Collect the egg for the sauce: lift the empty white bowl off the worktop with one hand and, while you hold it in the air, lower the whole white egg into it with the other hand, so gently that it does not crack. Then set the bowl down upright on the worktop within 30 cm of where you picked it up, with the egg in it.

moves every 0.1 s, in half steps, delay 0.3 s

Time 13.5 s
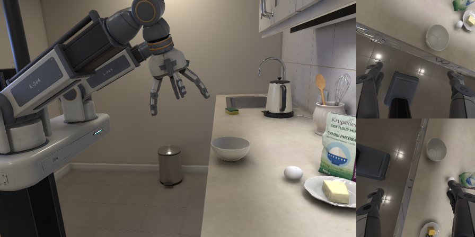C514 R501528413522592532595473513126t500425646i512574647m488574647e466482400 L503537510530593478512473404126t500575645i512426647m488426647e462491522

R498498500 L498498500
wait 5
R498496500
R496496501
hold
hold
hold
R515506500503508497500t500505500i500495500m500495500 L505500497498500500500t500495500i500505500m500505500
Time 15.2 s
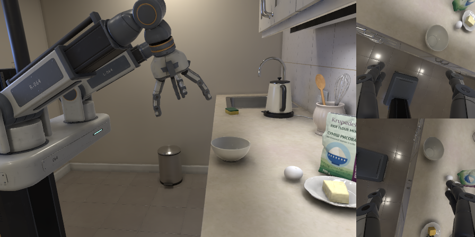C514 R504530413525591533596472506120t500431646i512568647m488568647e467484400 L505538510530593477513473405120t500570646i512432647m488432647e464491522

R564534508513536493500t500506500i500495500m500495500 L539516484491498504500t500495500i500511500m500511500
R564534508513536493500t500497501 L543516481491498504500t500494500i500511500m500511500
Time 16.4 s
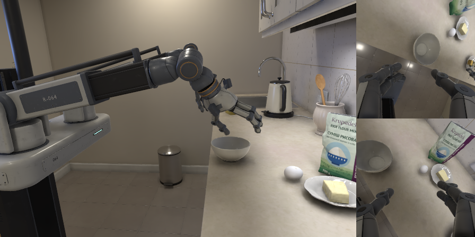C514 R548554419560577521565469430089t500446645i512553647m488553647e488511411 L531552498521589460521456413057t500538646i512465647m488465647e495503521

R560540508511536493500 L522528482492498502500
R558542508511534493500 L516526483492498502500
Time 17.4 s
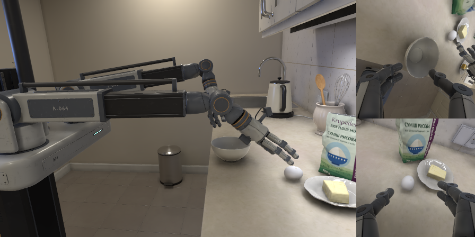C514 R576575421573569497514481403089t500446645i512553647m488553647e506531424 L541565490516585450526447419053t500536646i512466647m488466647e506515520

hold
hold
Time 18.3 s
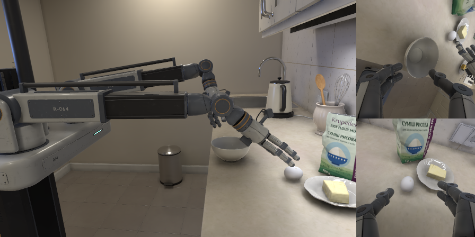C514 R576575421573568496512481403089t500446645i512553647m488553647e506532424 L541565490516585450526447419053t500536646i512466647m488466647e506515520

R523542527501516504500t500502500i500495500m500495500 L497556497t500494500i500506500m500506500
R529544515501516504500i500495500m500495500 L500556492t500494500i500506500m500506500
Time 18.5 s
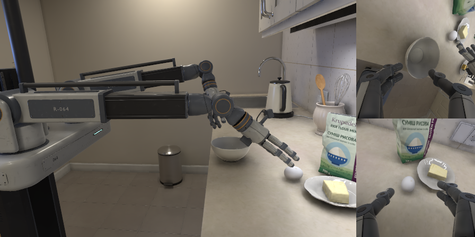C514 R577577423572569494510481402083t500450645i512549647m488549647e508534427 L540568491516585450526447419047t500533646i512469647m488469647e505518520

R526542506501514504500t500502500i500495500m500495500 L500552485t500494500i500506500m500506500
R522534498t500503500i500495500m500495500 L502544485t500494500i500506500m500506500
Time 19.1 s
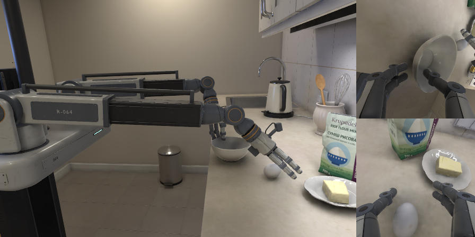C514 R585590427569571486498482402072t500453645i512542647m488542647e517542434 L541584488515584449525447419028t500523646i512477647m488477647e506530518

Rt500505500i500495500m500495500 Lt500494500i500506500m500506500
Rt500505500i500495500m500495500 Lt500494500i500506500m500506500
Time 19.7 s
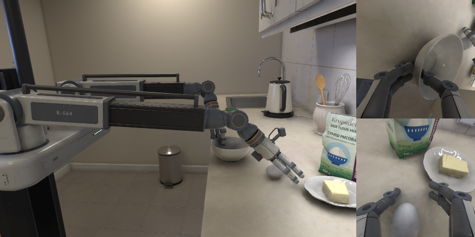C514 R587593426569571486498482402054t500462645i512533647m488533647e520546434 L541587487516585449525447419005t500511646i512489647m488489647e507534517

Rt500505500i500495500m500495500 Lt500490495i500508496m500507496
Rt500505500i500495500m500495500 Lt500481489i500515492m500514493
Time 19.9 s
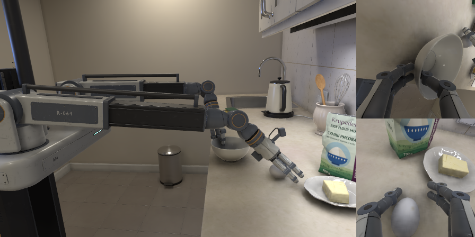C514 R587593426569571486498482402048t500465645i512530647m488530647e520546434 L541587487516585449525447419001t500509647i512491648m488491647e507534517

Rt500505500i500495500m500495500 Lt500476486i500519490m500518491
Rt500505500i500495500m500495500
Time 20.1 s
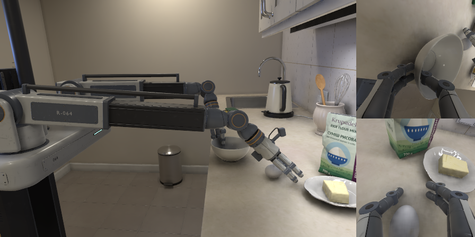C514 R587593426569571486498482402042t500468645i512527647m488527647e520546434 L541587487516585449525447419000t500509646i512491647m488492647e507534517

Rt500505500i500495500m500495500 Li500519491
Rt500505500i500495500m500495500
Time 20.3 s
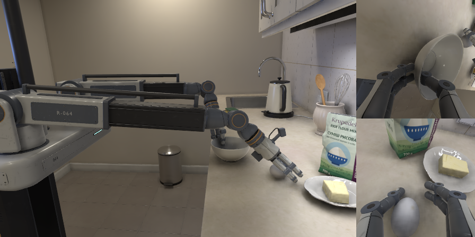C514 R587593426569571486498482402036t500471645i512524647m488524647e520546434 L541587487516585449525447419000t500507645i512492646m488493646e507534517

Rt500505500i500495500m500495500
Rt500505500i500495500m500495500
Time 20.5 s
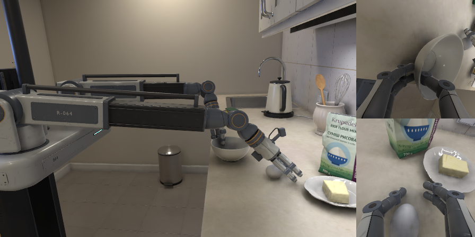C514 R587593426569571486498482402032t500473645i512522647m488522647e520546434 L541587487516585449525447419000t500507645i512492646m488493646e507534517

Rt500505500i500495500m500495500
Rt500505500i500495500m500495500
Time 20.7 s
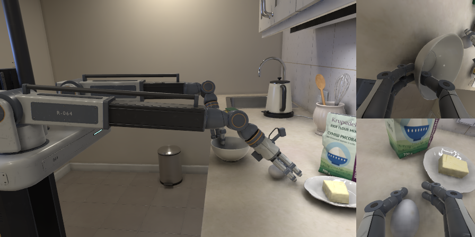C514 R587593426569571486498482402025t500477645i512519647m488519647e520546434 L541587487516585449525447419000t500507645i512492646m488493646e507534517

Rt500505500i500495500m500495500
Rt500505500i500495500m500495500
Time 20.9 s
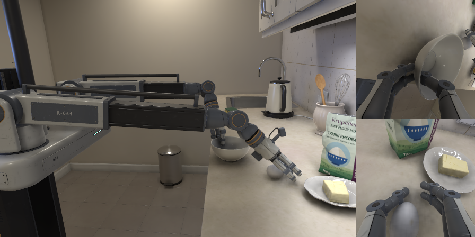C514 R587593426569571486498482402020t500479645i512516647m488516647e520546434 L541587487516585449525447419000t500507645i512492646m488493646e507534517

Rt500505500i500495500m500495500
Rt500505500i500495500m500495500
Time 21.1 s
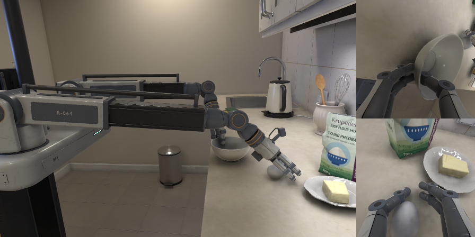C514 R587593426569571486498482402013t500483645i512513647m488513647e520546434 L541587487516585449525447419000t500507645i512492646m488493646e507534517

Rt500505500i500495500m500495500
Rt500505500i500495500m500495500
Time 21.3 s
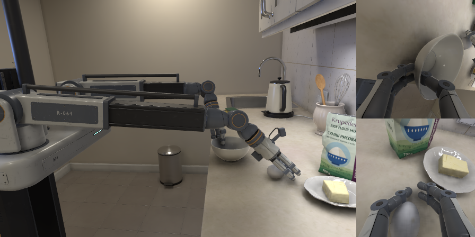C514 R587593426569571486498482402007t500486645i512510647m488510647e520546434 L541587487516585449525447419000t500507645i512492646m488493646e507534517

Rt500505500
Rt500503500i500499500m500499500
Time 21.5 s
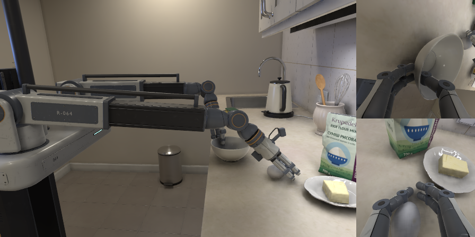C514 R587593426569571486498482402001t500489645i512507647m488507647e520546434 L541587487516585449525447419000t500507645i512492646m488493646e507534517

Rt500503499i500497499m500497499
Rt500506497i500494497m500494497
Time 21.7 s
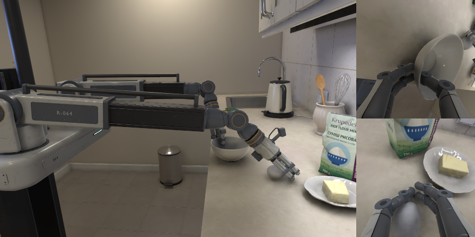C514 R587593426569571486498482402000t500492645i512505647m488505647e520546434 L541587487516585449525447419000t500507645i512492646m488493646e507534517

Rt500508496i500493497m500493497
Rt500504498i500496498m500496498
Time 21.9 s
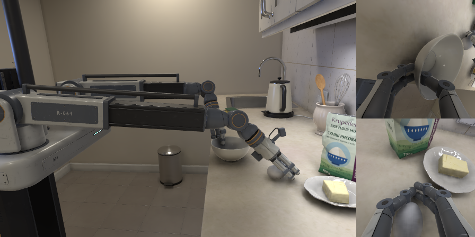C514 R587593426569571486498482402000t500493645i512505647m488505647e520546434 L541587487516585449525447419000t500507645i512492646m488493646e507534517

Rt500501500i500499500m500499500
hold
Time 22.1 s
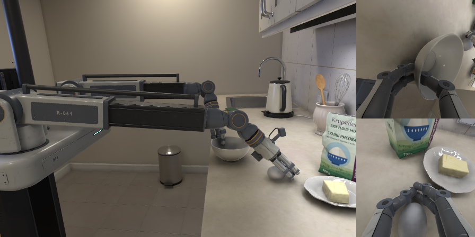C514 R587593426569571486498482402000t500494644i512503646m488503646e520546434 L541587487516585449525447419000t500507645i512492646m488493646e507534517

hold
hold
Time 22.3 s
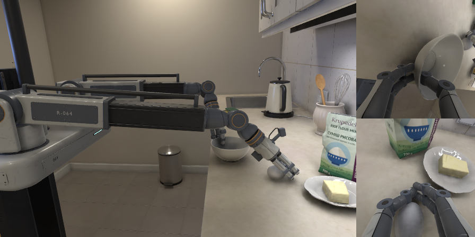C514 R587593426569571486498482402000t500494645i512503646m488503646e520546434 L541587487516585449525447419000t500507645i512492646m488493646e507534517

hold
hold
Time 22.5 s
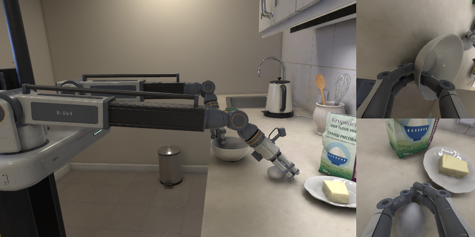C514 R587593426569571486498482402000t500494645i512503646m488503646e520546434 L541587487516585449525447419000t500507645i512492646m488493646e507534517

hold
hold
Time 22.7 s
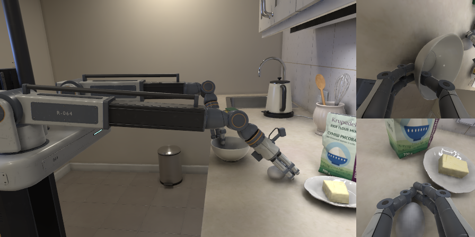C514 R587593426569571486498482402000t500494645i512503647m488503647e520546434 L541587487516585449525447419000t500507645i512492646m488493646e507534517

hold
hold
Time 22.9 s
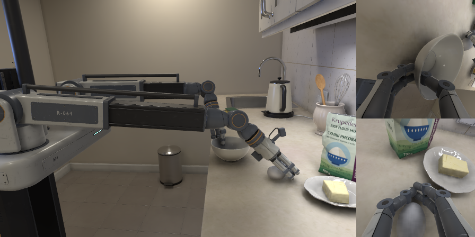C514 R587593426569571486498482402000t500494645i512503647m488503647e520546434 L541587487516585449525447419000t500507645i512492646m488493646e507534517

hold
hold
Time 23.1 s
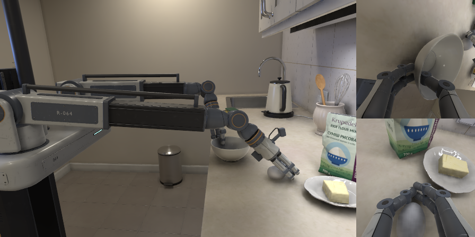C514 R587593426569571486498482402000t500494645i512503647m488503647e520546434 L541587487516585449525447419000t500507645i512492646m488493646e507534517

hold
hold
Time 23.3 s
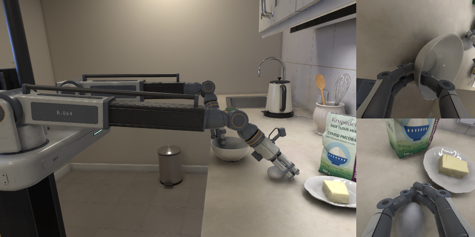C514 R587593426569571486498482402000t500494645i512503647m488503647e520546434 L541587487516585449525447419000t500507645i512492646m488493646e507534517

hold
hold
hold
hold
hold
hold
hold
hold
hold
hold
hold
hold
hold
hold
hold
hold
hold
hold
hold
hold
hold
hold
hold
hold
hold
hold
hold
hold
hold
hold
hold
Lt500477486i500519490m500516492
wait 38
R498494499t500499500i500501500m500501500
R498490499t500487502i500514502m500514502
R498488499t500475502i500530502m500530502
R496488501t500465500i500533500m500533500
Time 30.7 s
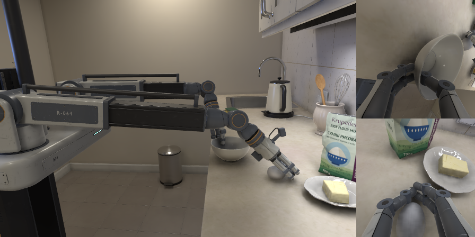C514 R587593426569571486498482402000t500493645i512503647m488503647e520546434 L541587487516585449525447419000t500507645i512492646m488493646e507534517

R496488501t500473499i500524499m500524499 Lm500515493
R496486501500502502500t500484498i500517498m500517498
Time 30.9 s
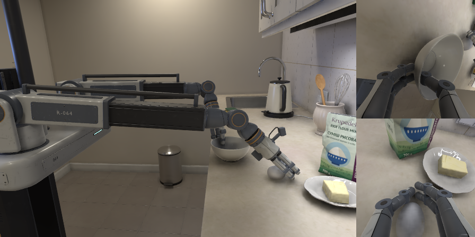C514 R587592426569571486498482402016t500482647i512515648m488515648e519545434 L541587487516585449525447419000t500507645i512492646m488493646e507534517

R494486501501502504500
R492486502503502503500
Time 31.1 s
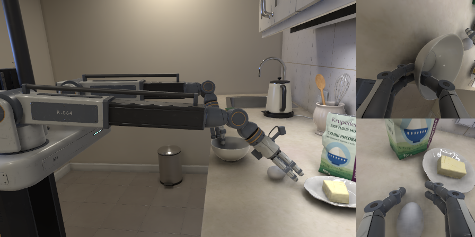C514 R587591426569571486498482402056t500461647i512534648m488534648e519544434 L541587487516585449525447419000t500507645i512492646m488493646e507534517

R492486500503502505500
R490484501503504505500
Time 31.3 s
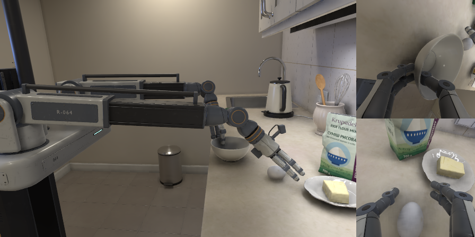C514 R586590426568572486498483402069t500456646i512541647m488541647e520543434 L541587487516585449525447419000t500507645i512492646m488493646e507534517

R488484501503504505500
R486486503504504507500
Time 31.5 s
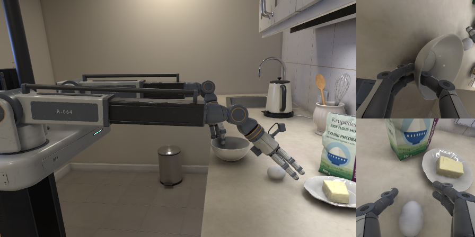C514 R585589426566573486497484401071t500455645i512543647m488543647e520541434 L541587487516585449525447419000t500507645i512492646m488493646e507534517

R484488502504504507500
R482488503506504507500
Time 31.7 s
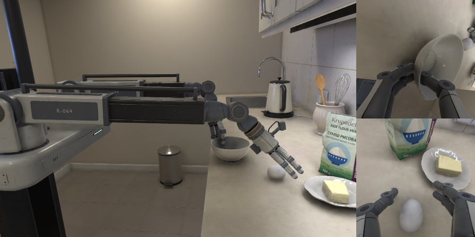C514 R585588427565574486496485401071t500455645i512544647m488544647e520540434 L541587487515585449525447419000t500507645i512492646m488493646e507534517

R480490503506504509500
R480492503506504509500
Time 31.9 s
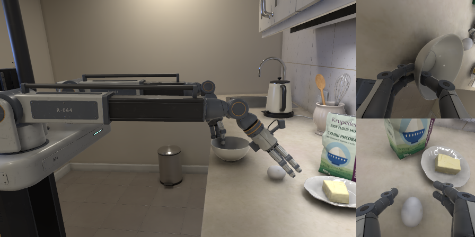C514 R583587427563577486495486401071t500455645i512544647m488544647e520538434 L541587487516585449525447419000t500507645i512492646m488493646e507534517

R480494503504504509500
R478494503504504509500
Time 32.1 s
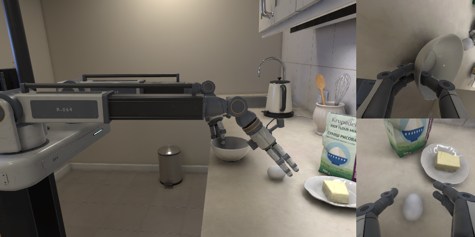C514 R581586427561578487494488401071t500455645i512544647m488544647e519536434 L541587487515585449525447419000t500507645i512492646m488493646e507534517

R478498503506506509500
R478500503506506509500
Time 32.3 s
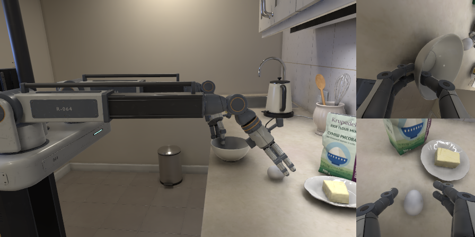C514 R579586427557581488493490401071t500455645i512544647m488544647e519534434 L541587487515585449525447419000t500507645i512492646m488493646e507534517

R480502503506504509500
R482504503504504507500
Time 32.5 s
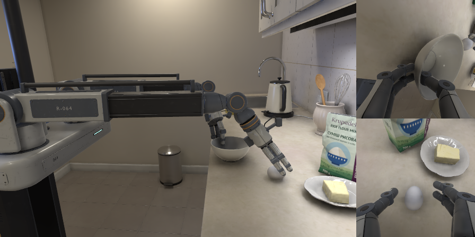C514 R577586428554583488491492401071t500455645i512544647m488544647e518533434 L541587487515585449525447419000t500507645i512492646m488493646e507534517

R484504502504504507500
R488504503503502505500
